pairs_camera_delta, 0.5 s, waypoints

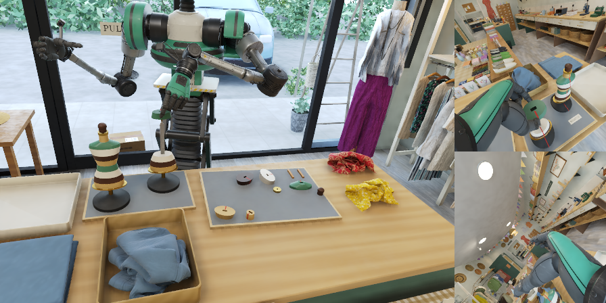R -544 -356 1033, 80 19 -57, -59 13 -80, 96, tips 15 -12 123, 21 106 124, 4 106 125, -13 107 122, -28 104 102. L -214 -132 1036, -48 79 37, -13 -48 87, 23, tips 14 -19 124, 15 -69 125, 6 -45 62, -11 -42 56, -22 -41 51. Base. Camera 697, 7 -88 -48

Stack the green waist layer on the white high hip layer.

R: position x=+1 y=+0 z=+0 | L: position x=-5 y=+74 z=+39 rotation rx=-0.1 ry=-0.1 rz=+0.1 grip=-15 thumb thumb_x=+1 thumb_y=-18 thumb_z=-4 index index_x=+2 index_y=+17 index_z=-5 middle middle_x=+0 middle_y=+0 middle_z=+0 ring ring_x=+0 ring_y=+0 ring_z=+0 little little_x=+0 little_y=+0 little_z=+0 | base forward=+0 left=+0 turn_left=+0.0
